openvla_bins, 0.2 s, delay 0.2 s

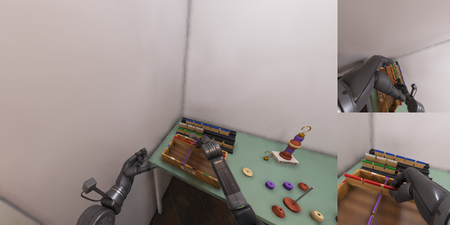R 183 210 715, -27 57 78, 55 -57 61, 0, tips 14 38 123, 22 52 125, 4 52 124, -10 43 56, -21 38 54. L -84 185 458, 83 -38 40, 49 19 -85, 96, tips 15 12 123, 21 -106 124, 4 -106 125, -13 -107 122, -28 -104 102. Base. Camera 1489, 0 -86 -50

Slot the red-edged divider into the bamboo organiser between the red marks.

127 128 128 128 128 128 0 128 128 128 128 128 128 128 128 128 128 128 128 128 128 128 128 128 128 128 128 128 255 128 128 128 128 128 128 128 128 128 128 128 128 128 128 128 128 128 128
